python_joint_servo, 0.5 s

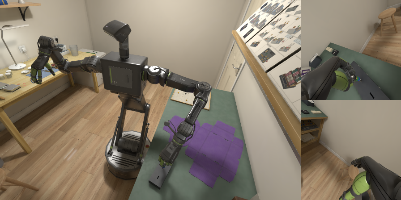R joints -25 68 82 129 93 -110 18, 255 -440 342, 0 0 -100, 100 0 0, 96, tips 15 -12 123, 21 106 124, 4 106 125, -13 107 122, -28 104 102. L joints 70 83 -86 100 96 -40 -20, 453 395 95, 0 1 -100, -85 52 1, 6, tips 15 -37 124, 24 -57 125, 6 -58 125, -10 -42 56, -22 -42 51. Torso joints 448. Base. Camera 904 384 835, -78 -16 -60, -25 97 6
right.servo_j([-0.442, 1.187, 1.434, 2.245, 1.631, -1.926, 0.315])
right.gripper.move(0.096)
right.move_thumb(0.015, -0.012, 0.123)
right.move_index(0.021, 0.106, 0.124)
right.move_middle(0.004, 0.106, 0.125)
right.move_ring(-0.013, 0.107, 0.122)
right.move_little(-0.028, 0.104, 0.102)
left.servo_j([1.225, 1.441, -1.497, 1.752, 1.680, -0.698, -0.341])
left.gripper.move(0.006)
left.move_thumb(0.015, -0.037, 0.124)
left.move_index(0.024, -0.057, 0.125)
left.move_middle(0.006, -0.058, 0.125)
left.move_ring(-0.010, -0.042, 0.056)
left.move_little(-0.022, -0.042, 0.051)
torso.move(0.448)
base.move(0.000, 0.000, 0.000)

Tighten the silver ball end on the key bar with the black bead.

right.servo_j([-0.443, 1.186, 1.432, 2.245, 1.629, -1.925, 0.314])
left.servo_j([1.263, 1.211, -1.459, 1.317, 2.160, -1.255, -1.485])
left.gripper.move(0.000)
left.move_thumb(0.014, -0.042, 0.122)
left.move_index(0.023, -0.054, 0.124)
left.move_middle(0.006, -0.055, 0.124)
left.move_ring(-0.010, -0.043, 0.056)
left.move_little(-0.021, -0.042, 0.051)
